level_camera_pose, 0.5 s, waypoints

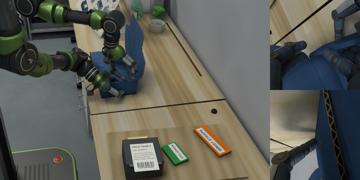R -24 896 1193, 71 64 28, -33 -5 94, 3, tips 0 -2 141, 12 18 146, -12 18 145. L -1 824 1202, 51 83 -22, -77 55 33, 29, tips 0 23 144, 12 -23 146, -12 -23 146. Base. Camera 922, 2 60 80, 100 -3 0
R494724548571564528467495594003t500500500i500500500m500500500 L500706550551583478423555533029t500500500i500500500m500500500 B500500500

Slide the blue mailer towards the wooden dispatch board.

R496724545571565528468496594000t500519488i500479491m500481492 L499697553547583470431556546038t500506502
